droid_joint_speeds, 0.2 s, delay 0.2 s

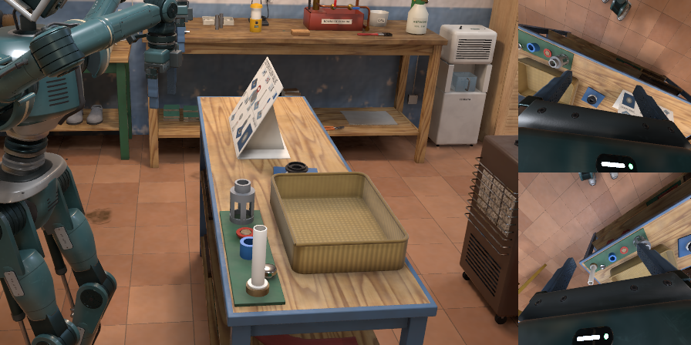R joints 121 25 -93 95 -61 97 -109, 411 -66 419, 0 0 -100, 0 100 0, 110. L joints 11 116 18 117 -48 95 -118, 308 334 441, 6 -14 -99, -48 86 -15, 110. Torso joints 476. Base. Camera 946 -1474 899, -18 89 -41, 97 22 4

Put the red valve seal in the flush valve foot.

[0.00, 0.00, 0.00, -0.01, 0.00, 0.00, -0.01, 0.00, 0.56, -0.42, -0.79, -0.07, -0.17, -0.13, 0.99, 0.00, -0.002, 0.000, 0.000, 0.00]
